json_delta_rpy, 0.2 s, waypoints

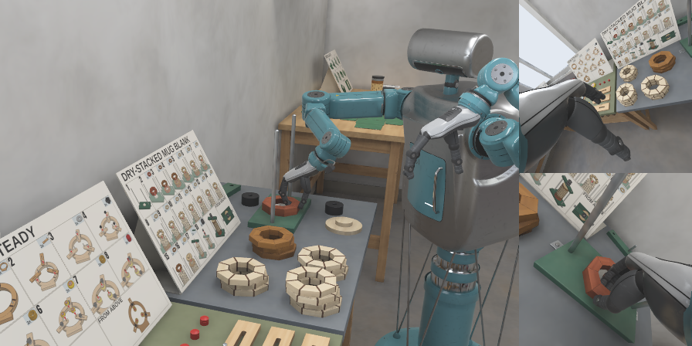R 522 -90 44, 0 0 -100, 87 -49 0, 20, tips 15 28 124, 21 63 125, 4 63 126. L 394 408 306, 0 0 -100, -100 0 0, 96, tips 15 12 123, 21 -106 124, 4 -106 125. Base. Camera 1036 1387 652, -25 -92 -31, -97 25 4

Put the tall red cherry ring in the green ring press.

{"right": {"position": {"x": 0.0, "y": 0.0, "z": -1.8}, "grip": 0.28, "thumb": {"thumb_x": 0.1, "thumb_y": -3.4, "thumb_z": 0.0}, "index": {"index_x": 0.0, "index_y": 4.2, "index_z": 0.0}, "middle": {"middle_x": -0.2, "middle_y": 3.3, "middle_z": -0.1}}, "left": {"rotation": {"roll": -0.1, "pitch": -0.1, "yaw": 0.0}}, "base": {"forward": 0.3, "left": -0.4, "turn_left": 0.0}}
